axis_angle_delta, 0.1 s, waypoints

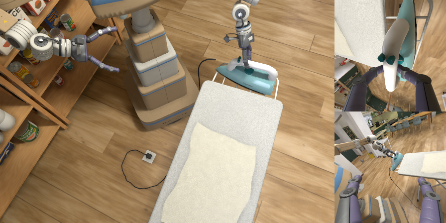R 380 -193 1248, 18 89 -42, 85 -35 -39, 126, tips 0 -74 146, 0 74 147. L 522 313 990, 52 -1 -85, -64 65 -40, 22, tips 0 20 146, 0 -19 146. Camera 1020 -180 2013, -40 7 -91, 40 91 -10

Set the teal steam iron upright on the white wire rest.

right position: 0.0 0.1 0.0; rotation: -0.33 -0.93 -0.14 0.1
left position: -0.1 -0.1 0.1; rotation: -0.73 -0.27 -0.63 0.6; gripper: 3.2; thumb: 0.0 0.6 0.1; index: 0.0 -0.5 0.1
